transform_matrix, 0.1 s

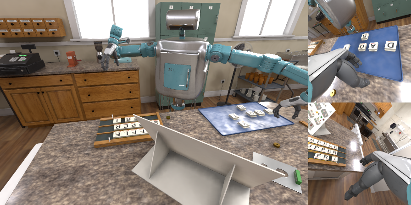R 421 -343 314, 0 0 -100, 100 0 0, 96, tips 15 -12 123, 21 106 124, 4 106 125. L 200 677 85, -12 20 -97, 16 97 18, 51, tips 15 -14 125, 21 -79 126, 4 -80 126. Base. Camera 1126 283 542, -80 -37 -48, -42 91 -1
right matrix: 0.000 1.000 0.002 0.421 1.000 0.000 0.000 -0.343 0.000 0.002 -1.000 0.314; gripper: 0.096; thumb: 0.015 -0.012 0.123; index: 0.021 0.106 0.124; middle: 0.004 0.106 0.125
left matrix: -0.979 0.160 -0.124 0.200 0.132 0.970 0.204 0.677 0.153 0.184 -0.971 0.085; gripper: 0.051; thumb: 0.015 -0.014 0.125; index: 0.021 -0.079 0.126; middle: 0.004 -0.080 0.126
base: 0.000 0.000 0.000

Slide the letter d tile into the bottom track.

right matrix: -0.001 1.000 0.003 0.421 1.000 0.001 0.000 -0.342 0.000 0.003 -1.000 0.314
left matrix: -0.988 0.082 -0.133 0.173 0.061 0.986 0.156 0.674 0.144 0.146 -0.979 0.073
